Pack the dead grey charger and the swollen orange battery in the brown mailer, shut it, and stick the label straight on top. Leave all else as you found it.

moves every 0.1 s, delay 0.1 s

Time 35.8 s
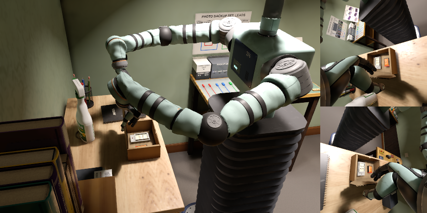C532 R460645497467594493577523441032t512517605i518562605m504562605e504600565 L471645442466594493452476416033t513484605i518438606m503438605e536609396

R502515500i500498500m500499500 L502515500t500496499i500504499m500502499
R502513500499502500500t501516496i500491498m500496499 L502513501501498500500t501484496i500511497m500505498
R502510500499505500500t500502499i500499500m500500501 L502510501501496500500t500498500i500502500m500501500
R504505499497510500500t501513496i500491498m500495499 L503504501503490501500t501489497i500508498m500504499
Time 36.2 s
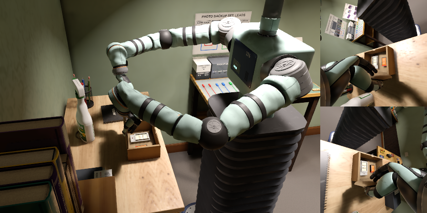C532 R460651497466594493574522437020t513525603i518557604m504560605e505604565 L472651443467594493456478413020t513476603i518445605m503441604e538613396

R505500499494514499500t500492502i500503501m500499501 L504500502505485501500t500506501i500495501m500499501
R505499500493516499500t500492502m500499500 L505499502506483501500t500506501
R505499500494518499500t500490502 L504499502507483502500t500508502m500499501
R505499499494518499500t501493501 L504499502507482502500t500505501
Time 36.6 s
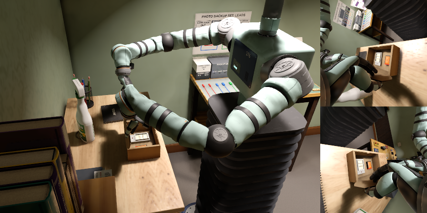C532 R462651497466594493555514418029t511518605i518559605m504559605e508610571 L473651444466594493481486403029t512482605i518441605m504440605e543617392

R504499499493518499500 L504499502507482501500t501503501
R504499499493518499500t502499500 L503499502507482501500t502501500
R504499499493517499500t503501500m499499500 L503499502506482502500t503500500
R504499499493517499500e511518507 L504499502506483502500t503498500
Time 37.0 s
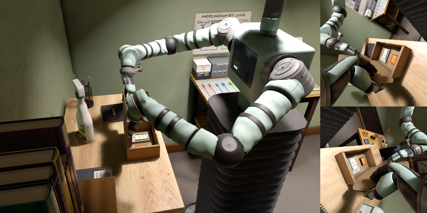C532 R463651496466594493535505406032t511515605i518559605m504560605e512616576 L474651445467594493505494400031t511484605i518441605m504439606e548621388

R504499499494518499500t504503500 L504499503507482501500t503497500
R505499498494518499500t503507499i500498500m500498499 L504499503507482501500t503490499i500504500m499504499
R505499498493518499500t502513498i500494499m500496499 L504499503506482502500t503483496i500508498m499506498
R506499497493518499500t502517496i500491498m500494498 L504499504506483502500t503481495i500510497m500508497e510513500
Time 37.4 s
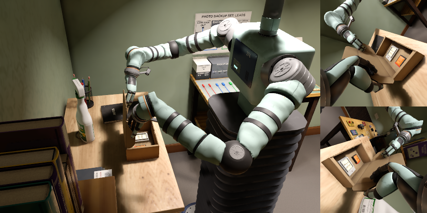C532 R465651495467594493504494400024t512521604i518556605m504560605e517623579 L475651446467594493535505407021t512476604i518446604m503440606e553625385

R506499497494517499500t502514497i500493498 L504498505507483502500t502488497i500506499m500507498
R506499496494516499500t502506499i500497500m500495499 L504498506506484501500t501497500i500500501m500505499
R506499495494514500500t502500501i500502501m500497500 L504499506505486501500t501502501i500497502m500503500
R504498497496509500500t501498501 L503499505503491501500t501503501i500496501m500501500
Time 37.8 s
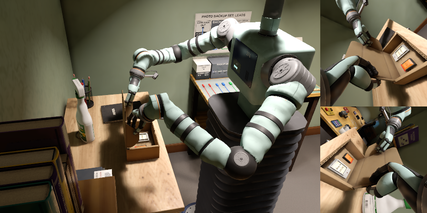C532 R467651494466594492482486403017t512525604i518552604m504556605e521629580 L476651448467594493555514418016t511475604i518448604m504444605e556630386

Rt501498500i500503500m500499500
Ri500503501 Lt502501500i500497500
R501499500t502500500m500501500 L501499500m500499500
Lt502501500i500498500
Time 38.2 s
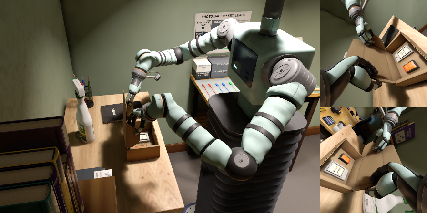C532 R467651494466594492481485403021t511522604i518555605m504556605e522630580 L476651449467594493556514418020t511477604i518445605m504444605e557630386

Rt502500500i500501500
hold
R503499499t502508499i500496499m500499500 L502499502t502495499i500502500m500501500
R505500497t504520494i499489496m500495498 L504500504t502489498i500506499m500503500
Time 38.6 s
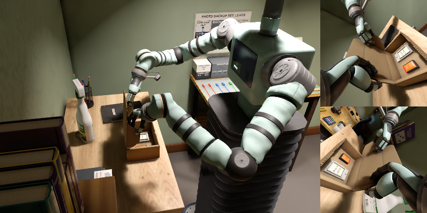C532 R468651493466594492481485403020t511523604i518554605m504556605e522630580 L477651449467594493556514418021t511478604i518445605m504444605e557630386

R506500496501498500500t505531487i499481492m500490496 L505500506499502500500t503482495i500510497m500505498
R507499496502496500500t505534483i499480491m500489496 L505499506498504500500t504478493i499512496m500506498
R506499496503493500500t503524487i500487494m500490496 L504499506498507500500t504479492i499511496m500506498
R504499497503493501500t502516493i499489496m500492498 L503499504498507500500t502489495i500505498
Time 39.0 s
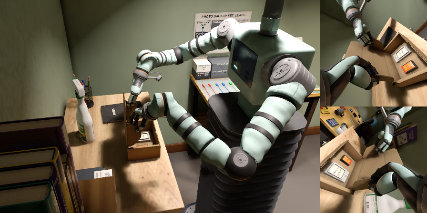C532 R470651492466594493487488402000t513536600i520545602m504550603e521629579 L478651451466594493550512414001t513464601i517454602m504448603e556630387

Rt502513494i497491496m500494498 Lt501492497i500505499m500506499
R502499499500499500500t502517492i496489495m500493498 Lt501489495i500508497m500507498
R501499500t503521489i499486493m501493497 Lt502486493i499510496
Rt504522488 Lt502484492m500506497
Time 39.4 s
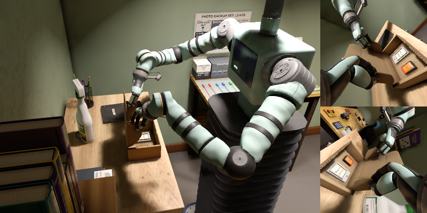C532 R470651492466594493490489401000t512536601i517544602m504549603e520629579 L478651452466594493548511413000t513465601i517455602m504450604e556629387

Rt505525486i501482491m501490496 Lt503482491i500512495m500508497
Rt505526485i499481490m500489495 Lt503479489i500514494m500510496
R502499499502495500500 L502499501498505500500t504476488i499515493
R503499499504488501500t505527484m500489495 L502499502496512499500t504474486i497515492m501512495
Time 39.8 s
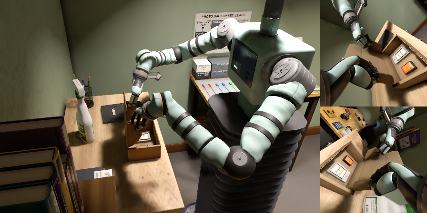C532 R470651492466594493494490401000t512535602i517543603m504547603e520628579 L479651452466594493545510411000t512465601i520457602m503451604e555629387

R502499500504488501500 L502499501496512499500t504473485i497516492
R501499500503492500500 L501499499497508499500t505472483i497518490m501511495
R501499500502496500500t505528484i499481489m499492496 L501499499499504499500
Li499519489m500510495
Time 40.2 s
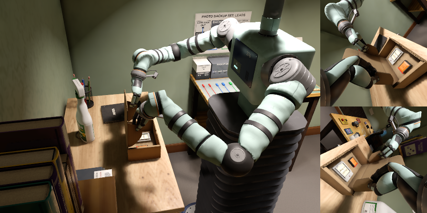C532 R471651492467594493507495400000t513535602i517544603m504546603e518625579 L479651452467594494533505406000t512465602i518456603m504453604e553626386

hold
hold
R505501501498499504500 L505501501499501505500
R509504502497499509500 L509504501499502509500
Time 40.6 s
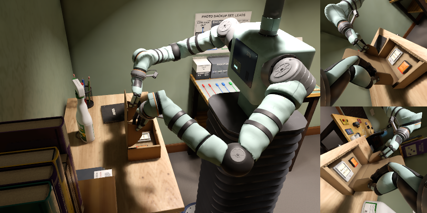C532 R471652492464593492508494400000t513535602i517544603m503546603e519626580 L479652452464593493532506405000t512465602i517456603m504453604e554627386

R513507504495500513500 L514506500500503513500
R516509504494499515500 L516508500501503516500
R517511504493498516500 L517511502501503517500
R517513504493498516500i499480488 L517513502501503518500
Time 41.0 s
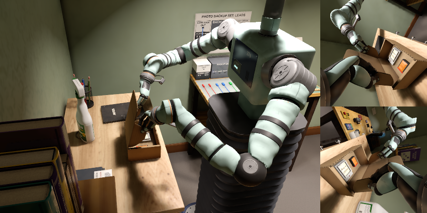C532 R478656494443580481512486402000t512535602i517544603m503547604e529635586 L486656452441581496525514404000t512465602i517456603m504453604e566636384

R516515503494497516500 L516515502501503518500
R515516503494497516500 L515516502500503518500
R514517503494497516500 L514517502500503518500
R513518502494496517500e529513508 L512518502500503517500
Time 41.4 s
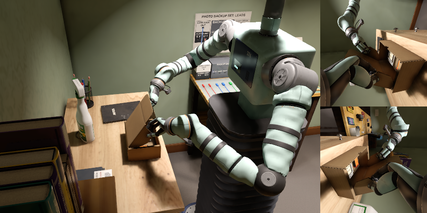C532 R482661495429565473520481404000t512535602i517544603m503547604e544644591 L491662453424564499517519403000t512464602i517456603m504453604e582646385

R511519502494496517500 L510519501500504517500
R509518502494496515500 L509518500500504517500
R507514502496497512500i499479487 L507514500500503513500
R505510501497498508500e510504501 L504510500499502509500t505473484i499520488
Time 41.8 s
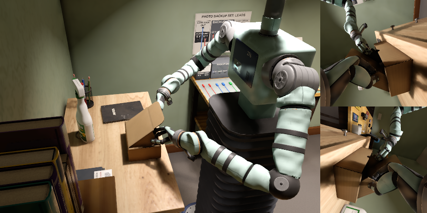C532 R486668495418545464530479407000t512536602i517544603m503547604e552646594 L494669454411545503507521402000t512464602i517456603m504453604e591648385

R503506500498499504500e506504499 L503506500
Re502501500 L502501500500500501500
hold
R501499500t506526485i499478486
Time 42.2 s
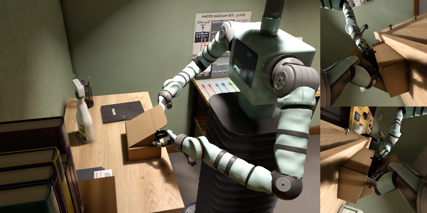C532 R486670495417541462531479407000t512535602i517544603m503547604e554647594 L494670454409541504505521402000t511464602i517456603m503453604e592649385

Rt504520490i499483490m501493497 Lt503479489i499516491m500507496
Rt501507497i500494497m500498499 Lt501493497i500506498m500503499
Rt500499500i500501500m500501500 Lt500501500i500499500m500499500
Rt500499500i500501500m500501500 Lt500501500i500499500
Rt500499500i500502500m500502500 Lt500502500i500498500m500498500
Rt500498500i500502500m500502500 Lt500502500i500498500m500498500
Rt501494500i500506500m500506500 Lt501507500i500494500m500494500
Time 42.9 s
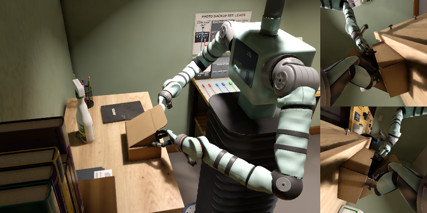C532 R486670495417541463531479407003t511533602i517547604m503549604e554647594 L494670454409541504505521402003t511467602i518453604m503450604e592649385

Rt501491501i500507501m500505501 Lt501509502i500493501
Rt501491502i500506501m500504501 Lm500496501
Rt501495502i500504501 Lt501505502i500496501m500498501
Rm501501500
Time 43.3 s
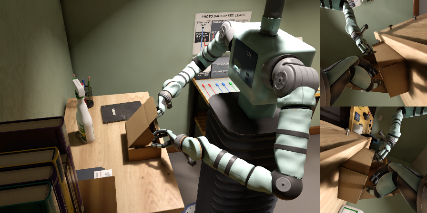C532 R486670495417541463531479407017t512524603i517553604m503554605e553647594 L494670454409542504505521402016t512475604i518446605m503445605e592649385

Ri500502501
Lt500501500
hold
Rm500501501
R503498501t500497500i500503500m500503501 L503497500t500503500i500497500m500497500
R511494503t500491500i500508500m500509500 L513493501t500508500i500491500m500492500
R519490507501500499500t500486500i500513500m500513500 L523489501501500499500m500492500
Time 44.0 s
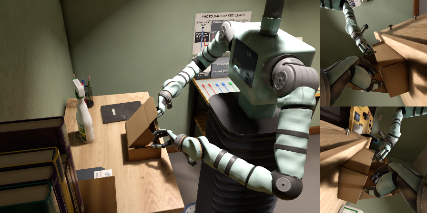C532 R487670496417541463531479407022t513522604i518557605m504557605e556648594 L495670454409542504505521402022t512478604i518444605m503443605e594649385

R520486514503500496500t500483500i500517500m500517500e515495513 L524485498503502495500
R516483520506500492500t500482500i500518500m500518500e506486519 L520484494506504490500i500498500
R508484523508500489500t500481500i500516500m500518500e495478522 L514485491508505487500
R500486524508500488500i500511500e486472522 L509487491509505486500e486464471
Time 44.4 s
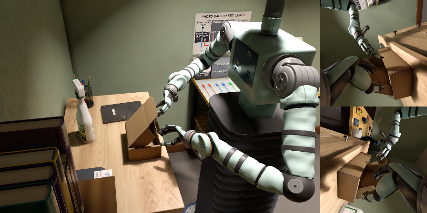C532 R495663504422553467529483406066t512500605i518579606m504579606e559642602 L506663452416552512504528404035t512485604i518436605m503436605e596641376

R493487520507499487500i500506500 L506488491509505485500e481457471
R489488515507499486500 L506487492508506485500e474446471
R487491508505499487500 L506488493507506487500e469439475
R486493502502498489500 L505490495506505489500
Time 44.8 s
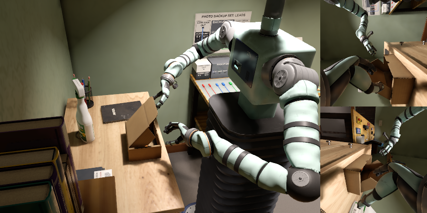C532 R491660511433569472527487405080t513493604i518584606m504585605e548630607 L509660450428565524503538408036t512485604i518436605m503436605e587619365

R485493499501498489500 L503491493506503489500
R480493497501497487500 L499489490507502488500
R476493496501497486500 L495486492508504486500
R475492495501497485500 L491486495508506485500
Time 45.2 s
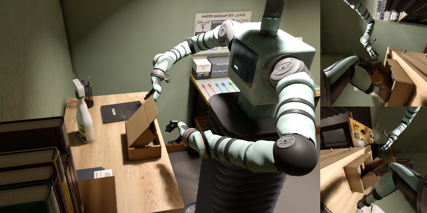C532 R482658509451582471528484406079t513493604i518584606m504585605e536624603 L509655446444574537507549413036t512485604i518436605m503436605e570590363

R476492494501497485500 L489487496508506485500
R476492493501497485500 L488487496508506485500
R478494491500497485500 L487487496508505485500
R485496484497499486500 L487488497508505485500
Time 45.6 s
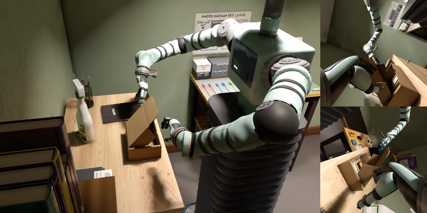C532 R472655506474592470529478407079t513493604i518584606m504585605e524621593 L504650445465579551512558419036t512485604i518436605m503436605e559577370

R492500476493501487500 L487488497508505485500
R497503472491503489500 L487488497508505485500
R502505470490504490500 L488488499508505486500
R504509470490504491500 L487488507507505487500e482507514
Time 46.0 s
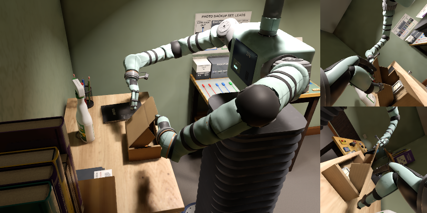C532 R470657495489591461521464409079t513493604i518584606m504585605e520626582 L499646444485577562519564425036t512485604i518436605m503436605e551574377

R504512473491503493500 L487490515506504488500
R503514482494502496500 L491494520504501493500
R502514491 L494497520502500498500
R502508497 L498498513
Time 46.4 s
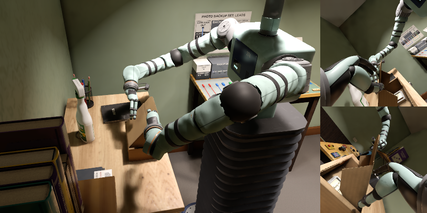C532 R471663484496587451514452413079t513493604i518584606m504585605e521633574 L494643451499573568525566429036t512485604i518436605m503436605e544577382

L501498505
hold
hold
hold
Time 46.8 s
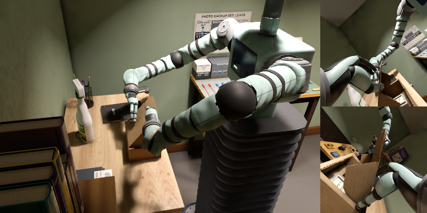C532 R471664484495587451514452413079t513493604i518584606m504585605e521633574 L494643453499573568525566429036t512485604i518436605m503436605e544577382

hold
R501503499499501500500 L501499503499499499500
R501507498498503499500 L501499507
R500505500497502499500 L503501508
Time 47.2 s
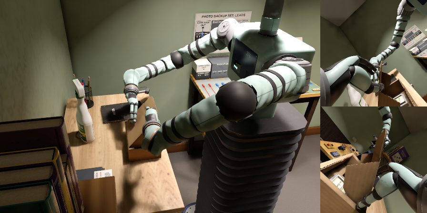C532 R471666484495587450512451414080t512492604i518584606m504585605e522635573 L494643454499574568526566429036t512485604i518436605m503436605e544577382

R501503502495501500500 L506503508500500501500
R501504501t501501501 L506504511500500504500
L504504514499500507500
R500504498499499500500 L501502514498500510500
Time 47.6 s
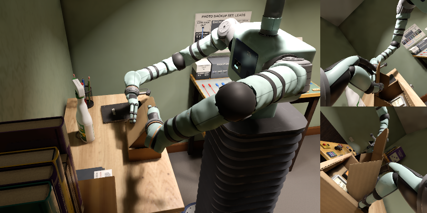C532 R471666484494585447511448415078t511494604i518584606m504585605e523636574 L496645459495574567522567429036t512485604i518436605m503436605e543579383

L499500512497500512500
L500499507497500515500
Rt501500500 L503499503497500518500
Rt501499500 L504500500497500519500e508507491
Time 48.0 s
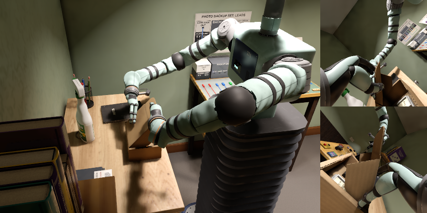C532 R471666484495585448512449415078t513494604i518584606m504585605e523635573 L495645462478574563507566425036t513485604i517436605m503436605e546582380

L505501500497500519500
L505502501496500518500
L506503501496501518500
R501504499499499500500 L506503501497501518500
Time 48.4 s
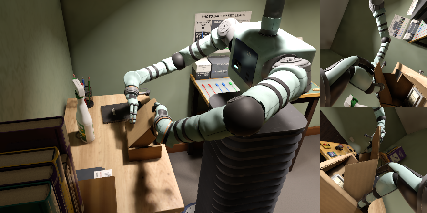C532 R471666484495585448512449415079t512493604i518584606m504585605e523635573 L496646462459569560491562422037t515486604i517436605m503436605e550586376

Rt502500500 L506504501497500519500t497499500
L506505501496500519500t496498500i502502501
R502504499498500501500 L505505501496500519500t494498500
R502505499499499501500 L504506501496501519500t493498500
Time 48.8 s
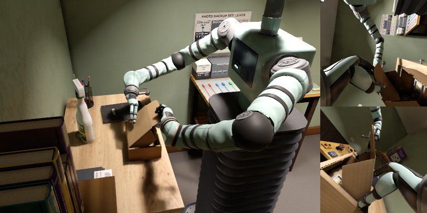C532 R471666484494585448513449415080t512492604i518584606m504585605e523635573 L498648463439556556473551419037t517486605i517435606m503436605e555595372

L504507501496501519500t492498500
L503507501496500518500i502503500
L503507500495500518500t491498499i503504499
R501504499498499500500 L502507500495500519500t491498499
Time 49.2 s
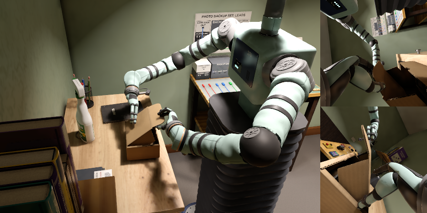C532 R471666484494586449514450414080t512492604i518584606m504585605e522635573 L500651463425540553460537416037t516486605i517435606m503436605e561605370

L501507501495500519500t490498498i503505499e508518500
Rt503501501 L501507500495500519500t490498498e508517500
R501504499499500501500 L501507500495500519500t490497498e509519501
R501504499499499501500t503502501 L500507500495500519500t490497499i502505500e509519502
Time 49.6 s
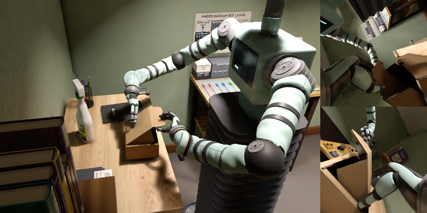C532 R471666484494586449515451414080t512492604i518584606m504585605e522635573 L500654463418523552452521415037t515486604i518435605m503436605e565614371

Rt503502501 L500506499496499518500t490497499i502506500e509517502
L500504499497499511500t490497499
L501500499498499504500i501507499
Rt503502501 L501499499
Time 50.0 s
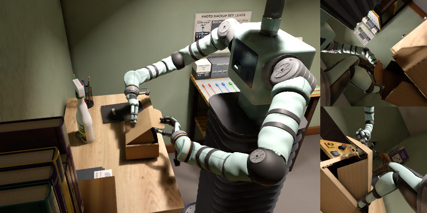C532 R471666484493586450516451414080t513492604i518584606m504585605e522635573 L500656463415508552449508415037t513486605i518435606m503436605e567618371

L500499499
L500499499498498500500t491499498i501503499m500497500
L501499499498492498500t491506499i502497500m500491500
L503499499498485497500t490514499i502490501m500486500
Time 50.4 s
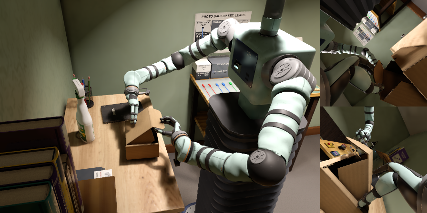C532 R471666484493586450516451414078t513494604i518584606m504585605e522635573 L500656463412509547453509412041t511487604i518434605m503433605e569620371

L505500498497482499500t492517499i502486501m500487500
R502504498499499501500 L506502499496482502500t494515498i502486500
R502504499500498502500 L506504500497482503500t499509498i502489498
R502504500500498502500t503497499 L506507499497483504500t507501501
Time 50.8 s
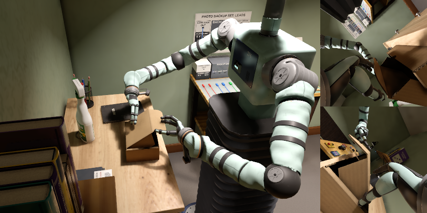C532 R472666484492586450518452414076t512496605i518584606m504585605e522634573 L502657462403510522478505403072t503505603i519420606m503421605e588640377

R502505500502497502500 L505511498498487503500t509497502i500495499
R503505500504496504500t504496499 L504513498499491502500t508495502i500498500
R503506499505495504500 L501515498500494500500i500501500
R502506499505495504500t505494499 L498515497500498497500i500503501
